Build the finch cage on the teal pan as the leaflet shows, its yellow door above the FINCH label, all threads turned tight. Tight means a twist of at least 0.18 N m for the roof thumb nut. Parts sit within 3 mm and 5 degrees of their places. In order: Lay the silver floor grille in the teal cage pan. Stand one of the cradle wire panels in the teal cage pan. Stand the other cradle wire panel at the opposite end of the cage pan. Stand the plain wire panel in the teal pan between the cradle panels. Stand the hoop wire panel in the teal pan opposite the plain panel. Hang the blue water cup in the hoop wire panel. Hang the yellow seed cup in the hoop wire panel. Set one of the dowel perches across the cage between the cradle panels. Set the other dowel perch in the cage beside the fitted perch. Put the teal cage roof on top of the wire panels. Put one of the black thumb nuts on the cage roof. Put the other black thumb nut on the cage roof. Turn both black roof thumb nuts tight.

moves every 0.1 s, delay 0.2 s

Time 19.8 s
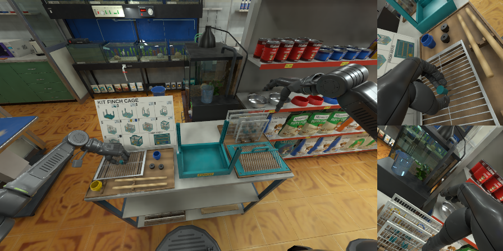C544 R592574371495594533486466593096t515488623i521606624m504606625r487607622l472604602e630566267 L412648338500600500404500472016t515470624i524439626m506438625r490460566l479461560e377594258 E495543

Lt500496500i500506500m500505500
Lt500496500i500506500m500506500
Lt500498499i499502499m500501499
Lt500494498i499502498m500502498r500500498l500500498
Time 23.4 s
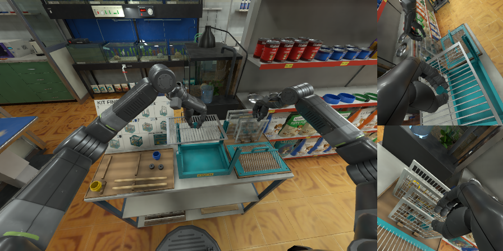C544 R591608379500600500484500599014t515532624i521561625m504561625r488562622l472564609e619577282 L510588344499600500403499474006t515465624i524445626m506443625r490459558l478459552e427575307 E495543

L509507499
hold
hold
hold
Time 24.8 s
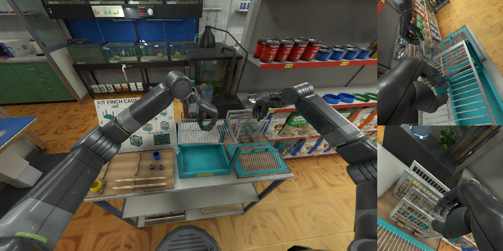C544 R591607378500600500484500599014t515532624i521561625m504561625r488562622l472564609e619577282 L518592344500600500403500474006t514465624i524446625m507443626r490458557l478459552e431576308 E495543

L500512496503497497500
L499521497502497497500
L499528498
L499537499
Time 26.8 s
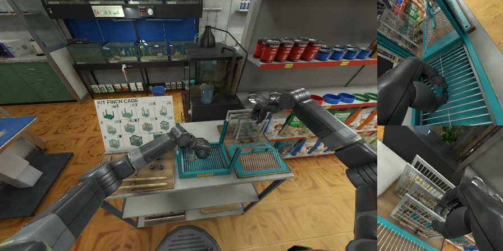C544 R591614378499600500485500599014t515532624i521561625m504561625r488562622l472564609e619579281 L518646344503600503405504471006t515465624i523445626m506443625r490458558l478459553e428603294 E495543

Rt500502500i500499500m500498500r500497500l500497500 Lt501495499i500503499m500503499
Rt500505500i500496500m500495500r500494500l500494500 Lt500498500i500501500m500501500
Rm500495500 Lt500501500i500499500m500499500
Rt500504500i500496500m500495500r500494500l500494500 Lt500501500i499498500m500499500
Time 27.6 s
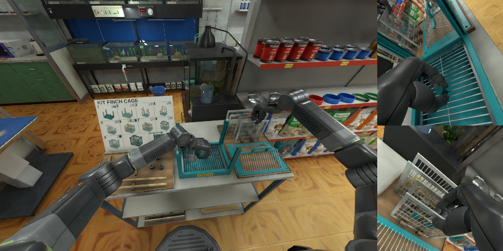C544 R591614378500600500485500599002t515538625i521555625m504554626r487553622l472554610e619579281 L518646344503600503405504470011t515468624i524443625m506440626r490458557l479459552e428603294 E495543

Rt502516494i499494497m500496497r500497499l500497500 Lt500506500r500502506l500501503
Rt504533485i499488493m501492495r501496498 Lr500501505l501502503
Rt506543475i498481489m501489494r501495498 Lr500500504l501502503
Rt506540476m501488494r501493497 Lr500500502
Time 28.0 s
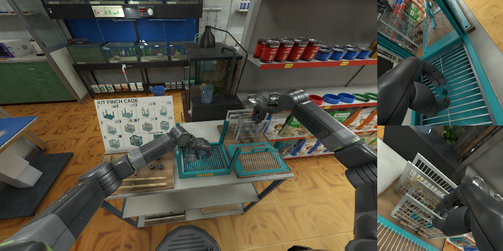C544 R591614378500600500485500599000t515540624i521553625m504552625r487552622l472551610e619579281 L518646344503600503405504470028t514475624i524432625m506432626r490460563l479461556e428603294 E495543

Rt506539477 Lr500500502l500500502
Lr500500502
hold
Rt505539477 Ll500500501
hold
R499497499
R499490499500498500500 L499490499
R499480499500496500500i497480490r502492496 L499479499
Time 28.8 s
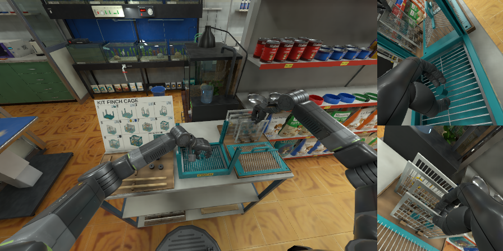C544 R591614378500600500484500599000t516540624i522553625m505552625r487551622l472550609e619579281 L518646344503600503405504470029t514475624i524432625m506431626r490460566l479462559e428603294 E495543

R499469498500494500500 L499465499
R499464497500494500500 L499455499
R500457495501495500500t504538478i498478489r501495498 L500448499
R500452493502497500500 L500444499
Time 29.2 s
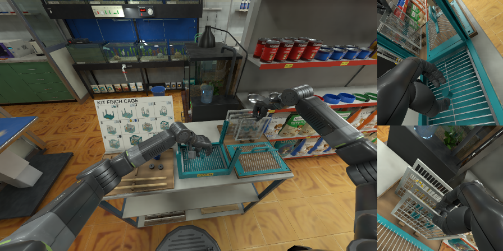C544 R591605378500600500478500597000t516541624i521555625m505552625r488548620l472550609e619576283 L518636344503600503405504471029t514475624i524432625m506431626r490460566l479462559e427599297 E495543

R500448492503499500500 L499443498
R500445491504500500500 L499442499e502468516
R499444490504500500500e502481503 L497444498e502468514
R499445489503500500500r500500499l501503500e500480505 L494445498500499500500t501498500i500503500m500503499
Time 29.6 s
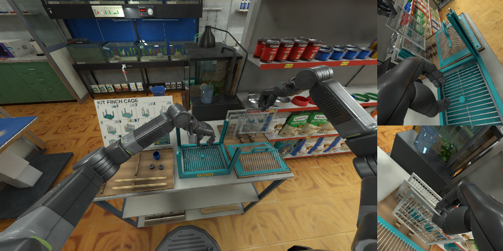C544 R591586376500600503474497597000t517546622i522553625m505549624r488547620l472550609e620569284 L518613343503600503405504470029t514475624i524432625m506431626r490460566l479462559e427587303 E495543

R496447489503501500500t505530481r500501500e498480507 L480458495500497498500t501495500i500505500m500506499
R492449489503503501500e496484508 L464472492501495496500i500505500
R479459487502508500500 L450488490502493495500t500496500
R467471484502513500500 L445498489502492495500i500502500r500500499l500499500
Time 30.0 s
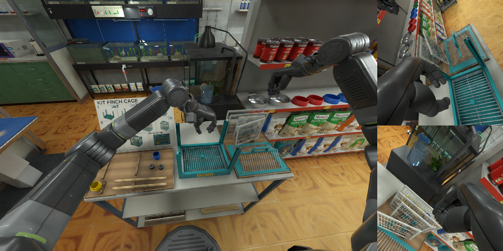C544 R590561371499600509476491597000t516549621i522554625m505547623r489545619l473553609e619561286 L510592342506600504406507467020t515471624i524436626m506436625r490460566l479462559e420580304 E495543

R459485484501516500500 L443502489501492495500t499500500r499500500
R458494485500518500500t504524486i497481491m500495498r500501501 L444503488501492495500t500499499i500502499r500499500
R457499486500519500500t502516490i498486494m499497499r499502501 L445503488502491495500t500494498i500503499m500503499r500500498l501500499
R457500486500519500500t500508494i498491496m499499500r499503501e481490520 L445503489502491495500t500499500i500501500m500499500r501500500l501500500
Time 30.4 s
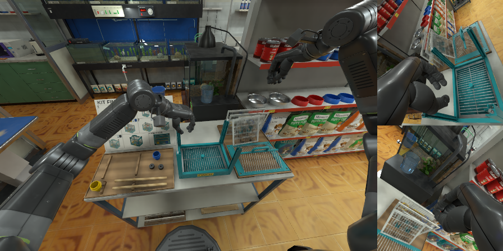C544 R577553366501599511495489599000t516550621i522555625m505547623r489546619l473553609e615558292 L490592339512599508411514457017t515470624i524438625m506437625r490460566l478461559e400585292 E495543

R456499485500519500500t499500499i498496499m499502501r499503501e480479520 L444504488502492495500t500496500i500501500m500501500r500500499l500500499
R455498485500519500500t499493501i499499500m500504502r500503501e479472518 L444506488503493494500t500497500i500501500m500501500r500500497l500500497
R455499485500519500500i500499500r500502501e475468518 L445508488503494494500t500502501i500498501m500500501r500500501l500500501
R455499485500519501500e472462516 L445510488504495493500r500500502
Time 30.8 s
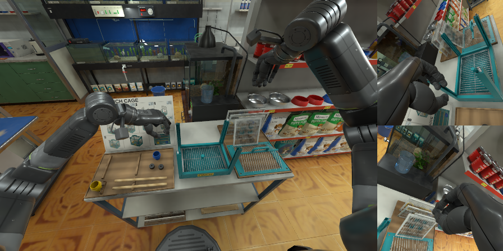C544 R559553361504599510522489597000t516547621i522555626m504547623r488549620l473553609e607551300 L467593334518597513418523447012t515466624i524440625m506438625r490460565l479461558e380587272 E495543

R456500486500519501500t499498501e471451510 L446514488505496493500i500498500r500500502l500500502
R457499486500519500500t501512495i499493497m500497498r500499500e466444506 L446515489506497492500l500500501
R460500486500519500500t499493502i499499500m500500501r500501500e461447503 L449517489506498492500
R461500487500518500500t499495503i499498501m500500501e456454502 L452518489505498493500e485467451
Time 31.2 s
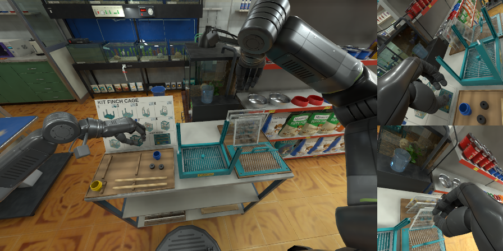C544 R541553355506599509548489587000t515542622i522554625m504551625r488550621l473553609e594531306 L445599330528594521425535443015t515468624i524438625m506438625r490460566l479461559e367582245 E495543

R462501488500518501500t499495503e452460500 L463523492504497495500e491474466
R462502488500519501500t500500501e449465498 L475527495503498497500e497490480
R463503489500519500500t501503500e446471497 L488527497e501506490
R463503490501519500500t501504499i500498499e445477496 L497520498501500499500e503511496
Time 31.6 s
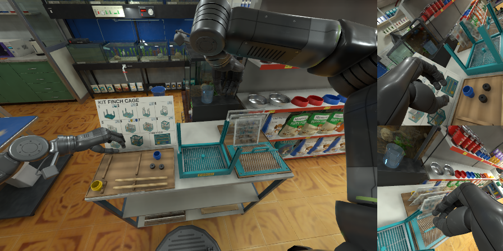C544 R522554350509599506572489568000t514539624i521552626m504550626r488551621l473553609e575513306 L426609327536589529432546444016t515469625i524438625m506438625r490460566l479461560e363572230 E495543

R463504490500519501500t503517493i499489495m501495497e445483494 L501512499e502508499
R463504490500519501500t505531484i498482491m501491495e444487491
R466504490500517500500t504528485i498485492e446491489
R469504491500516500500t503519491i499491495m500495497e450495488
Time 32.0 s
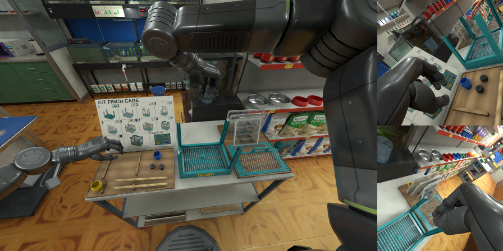C544 R505556345510599504588489545000t513543623i521548625m504549625r488551621l473553609e552506304 L425615327537588530432547444016t515469625i524438625m506438625r490460566l479461560e364576229 E495543

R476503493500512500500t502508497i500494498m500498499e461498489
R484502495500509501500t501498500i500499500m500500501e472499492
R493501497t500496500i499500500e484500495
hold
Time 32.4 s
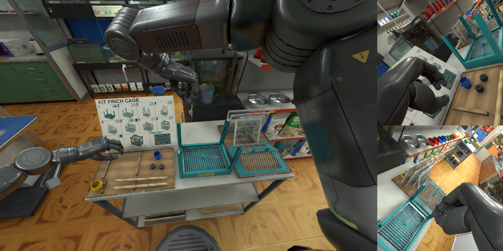C544 R495558343511599502595489529000t514545622i523550626m504550625r488551621l473553609e535504300 L425615327537588530432547444016t515469625i524438625m506438625r490460566l479461560e364575229 E495543

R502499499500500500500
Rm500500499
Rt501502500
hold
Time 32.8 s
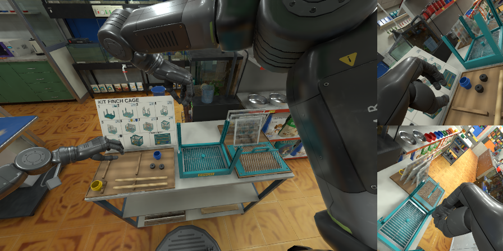C544 R494558342511599502596489526000t513540622i521548625m504549626r488551621l473553609e534504299 L425615327537588530432547444016t515469625i524438625m506438625r490460566l479461560e364575229 E495543

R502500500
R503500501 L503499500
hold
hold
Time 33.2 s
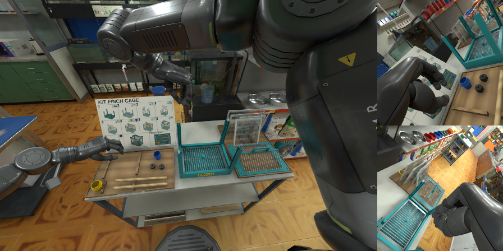C544 R494558343511599502596489527000t513540623i521548625m504550625r488551621l473553609e534504299 L425615327537588530432547444016t515469625i524438625m506438625r490460566l479461560e364575229 E495543

R502499499
L501499500
Ri501505502
Rt501494502i502516504m500505502r500498499
Rt501479504i503527505m499515504r502489489l502495497
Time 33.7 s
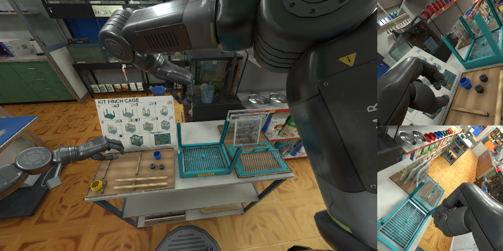C544 R494558343511599502596489527000t513540623i522549625m504550625r488551621l473553609e534504299 L425615327537588530432547444016t515469625i524438625m506438625r490460566l479461560e364576229 E495543

Rt500460503i502547500m501541504r503483468l509484481
Rt501456498i501544495m502549499r502489453l508483462
Rt501468496m503537497r501499461l504492459
Rt501483496r500505481l499502472
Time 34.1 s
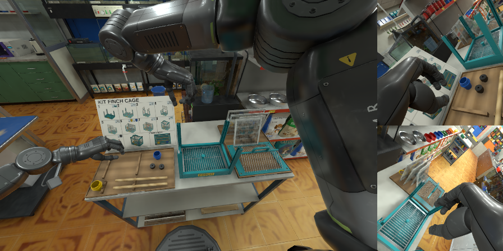C544 R494558343511599502596489527082t514498626i524597627m505594629r491534579l481535581e534504299 L425615327537588530432547444016t515469625i524438625m506438625r490460566l479461560e364576229 E495543

Rm501507498r500502495l499503488
Rr500501499
R503500500501499500500t500508501i500499500m500498499r499502497l500500497
R509503503501496499500t500514502i500493500m500491500e509502505
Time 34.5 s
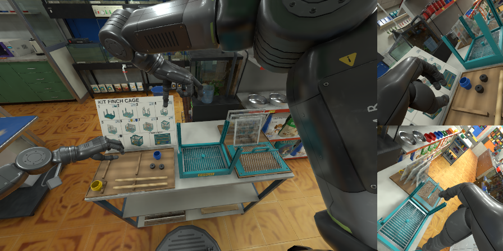C544 R494558343511599502596489527096t515488623i524602626m506606626r491538569l479538562e534504299 L425615327537588530432547444016t515469625i524438625m506438625r490460566l479461560e364576229 E495543

R517505507502492498500t500516501i500491500m500489500e520504510
R525509511503487498500t500512500i500494499m500488500e527500507
R530511513504484497500t500510500i500493499m500489500e529491499
R533512514504482496500t500512500i500491500m500488500e531490496
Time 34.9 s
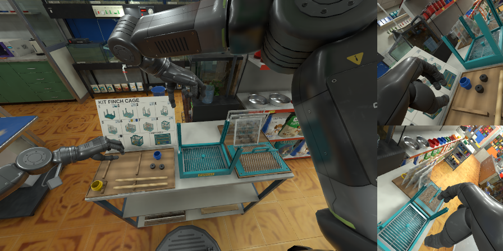C544 R500561346512599506592486537074t515504625i524592626m506594626r490540566l479539560e542505302 L425615327537588530432547444016t515469625i524438625m506438625r490460566l479461560e364576229 E495543

R534512515505482496500t500514500i500490500m500488500e536495499
R535513516505482497500t500511500i500489500m500488500e540503503
R534512516504482497500t500509500i500489500m500488500
R535513516504481496500t500502500i500488500m500495500
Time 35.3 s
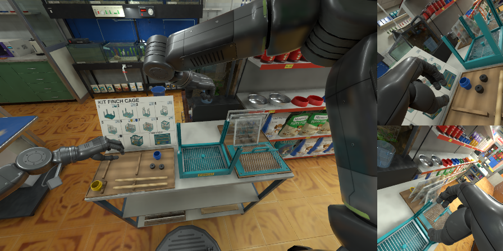C544 R516566354515597517576478561043t515520625i524579626m506577626r490540566l479539560e557502301 L425615327537588530432547444016t515469625i524438625m506438625r490460566l479461560e364576229 E495543

R535513515505481496500t500502500i500494500m500494500
R534513515505482497500t500501499i500498499m500498499
R534513515504482497500t501514497i499494498m500492498r500501498l500501498
R534513515504482497500t500502500i500498500m500498500r500500499l500501500e547519495
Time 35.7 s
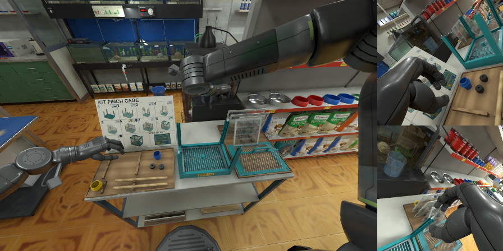C544 R528572360514595527558470576033t515523624i524571626m506571625r490540566l479539560e575505300 L425615327537588530432547444016t515469625i524438625m506438625r490460566l479461560e364576229 E495543

R534513515505482497500t501509498i499494499m500495499r500500499l500500499e553530495
R535513516505482497500t499494501i500502501m500502501r500500501l500500501e556538492
R535514516505482497500e556543487
R535516517506482497500e551545483
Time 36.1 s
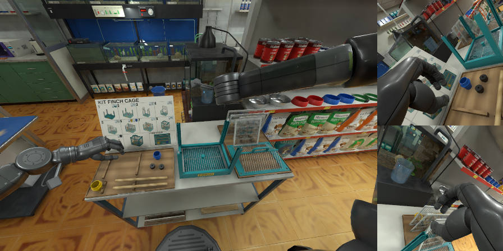C544 R542577367511593536535463586021t516530623i523566625m506567624r490540565l479539559e597516297 L425615327537588530432547444016t515469625i524438625m506438625r490460566l479461560e364576229 E495543

R533520517507482497500t500498501e544544480
R534528519508482498500e540546477
R532534520508483499500e532543478
R529538519508485499500e521534483
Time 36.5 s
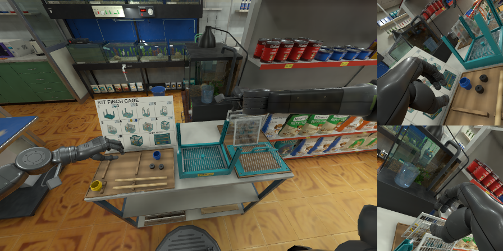C544 R555587375504589546510454588030t515524624i523569626m506569625r490540566l478539560e616535289 L425615327537588530432547444016t515469625i524438625m506438625r490460566l479461560e364576229 E495543

R525539517508488500500
R517537512506491501500
R510532507503495501500
R503524503502498500500
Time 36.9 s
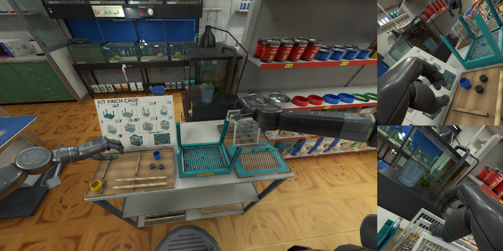C544 R565602382496584554493445584030t515525625i523569626m506569625r490540566l478539560e622548284 L425614327537588530432547444016t515469625i524438625m506438625r490460566l479461560e363575229 E495543

R501518501501499500500
R500508500
hold
hold
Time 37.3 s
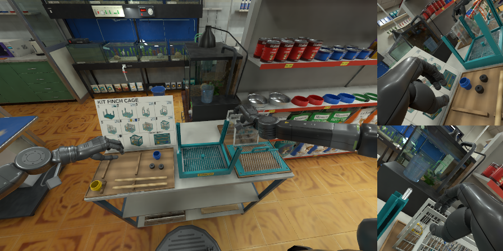C544 R566610383494583556491444582030t515525625i523569626m506569625r490540566l478539560e622553284 L425614327537588530432547444016t515469625i524438625m506438625r490460566l479461560e363575229 E495543

R500499500
hold
R500501500
R500507499500501500500
R499513498500502500500e496503506
R499514498500502500500
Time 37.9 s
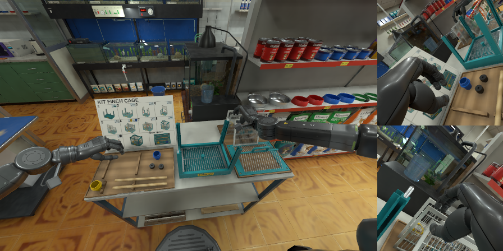C544 R566612383495583556492444583030t515525625i523569626m506569625r490540566l478539560e622553285 L425614327537588530432547444016t515469625i524438625m506438625r490460566l479461560e363575229 E495543

R500512498500502500500
R501510497499502500500
R500507494498502500500
R500502492496501500500
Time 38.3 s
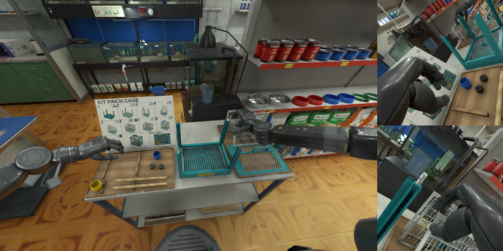C544 R566618382496584555495445583030t515525625i523569626m506569625r490540566l478539560e620555287 L425615327537588530432547444016t515469625i524438625m506438625r490460566l479461560e363576229 E495543

R500498490494501500500
R501495489492501500500
R501494489490502499500
R502493489488502499500e502490496
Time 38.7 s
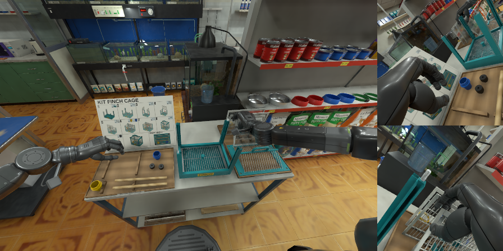C544 R566617378498588547496453588030t515525625i523569626m506569625r490540566l478539560e621553286 L425615327537588530432547444016t515469625i524438625m506438625r490460566l479461560e363576229 E495543

R501493490488501499500e502492496
R503493490487500499500e502491496
R504493491487500500500e502489496
R508495493488500500500e502491496
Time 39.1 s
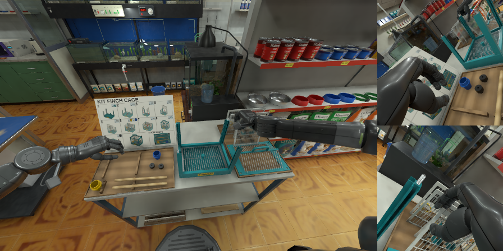C544 R567615373499595532497468595030t515525625i523569626m506569625r490540566l478539560e622548284 L425614327537588530432547444016t515469625i524438625m506438625r490460566l479461560e363575229 E495543

R511497495490500499500
R513496499493499500500e503498495
R515498500495499500500e505504493
R516498500495499500500e504502494
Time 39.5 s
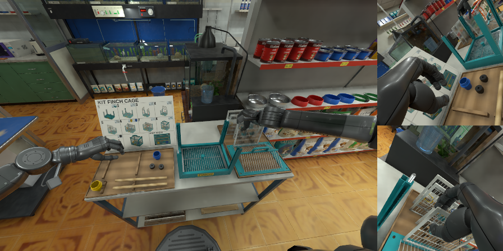C544 R571614371499598519496481598030t515525625i523569626m506569625r490540566l478539560e623546282 L425615327537588530432547444016t515469625i524438625m506438625r490460566l479461560e364576229 E495543

R516499500495499500500e503498495
R517498501496499500500
R517499501496498499500
R517498502496497499500
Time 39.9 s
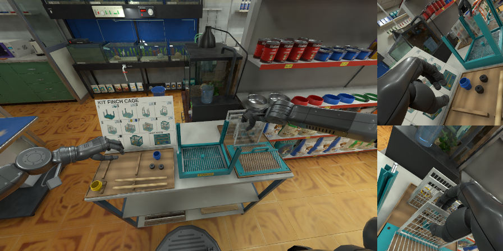C544 R579614371499599511494489599030t515525625i523569626m506569625r490540566l478539560e624547280 L425615327537588530432547444016t515469625i524438625m506438625r490460566l479461560e363576229 E495543

R517499502496497500500
R516499502497498500500
R514499501498498500500
hold
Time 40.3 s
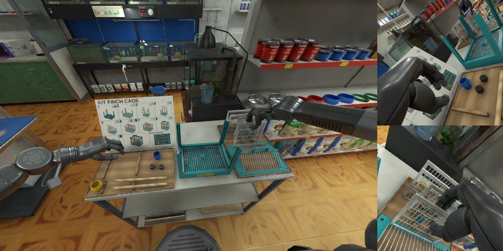C544 R585614372499600506490494599030t515525625i523569626m506569625r490540566l478539560e625546278 L425615327537588530432547444016t515469625i524438625m506438625r490460566l479461560e363576229 E495543

hold
R500499500
hold
R500499500499500499500
R500498501497500499500
R500496501496500499500
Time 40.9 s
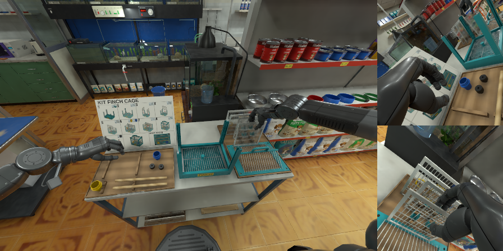C544 R587614372499600505490494599030t515525625i523569626m506569625r490540566l478539560e625546278 L425615327537588530432547444016t515469625i524438625m506438625r490460566l479461560e363576229 E495543

hold
hold
hold
Rt500505500i500496500m500496500
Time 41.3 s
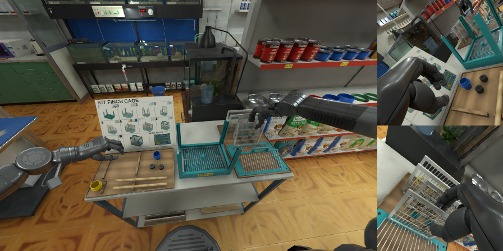C544 R587613372500600501490499599030t515525625i523569626m506569625r490540566l478539560e624546279 L425615327537588530432547444016t515469625i524438625m506438625r490460566l479461560e363576229 E495543

Rt500506500i500495500m500495500
Rt500506500i500494500m500495500
Rt500505500i500494500m500495500
Rt500505500i500494500m500495500
R500499500t500505500i500494500m500495500
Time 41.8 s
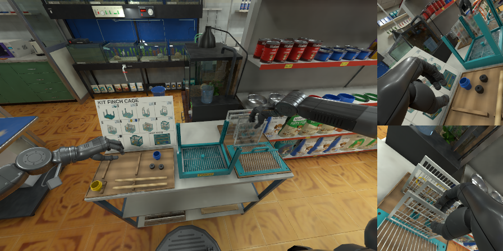C544 R587613372500600501490499599019t515530625i523564626m506564625r490540566l478539560e624546279 L425615327537588530432547444016t515469625i524438625m506438625r490460566l479461560e363576229 E495543

Rt500505500i500494500m500495500
Rt500505500i500494500m500495500
Rt500505500i500494500m500495500
Rt500506500i500495500m500495500
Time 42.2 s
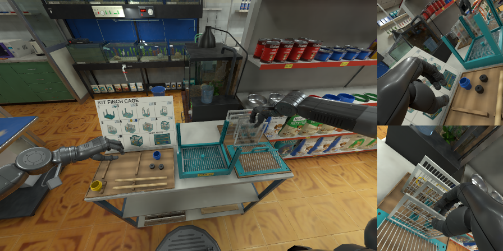C544 R587613372500600501490499599006t515536625i523557626m506558626r490540566l478539560e624546279 L425615327537588530432547444016t515469625i524438625m506438625r490460566l479461560e363576229 E495543

Rt500501499i500498499m500495499
Rt501514495i498492497m500495497r500500499l501500499
Rt503530486i496485493m499489493r500500497l501500497
Rt506544474i495481489m499484489
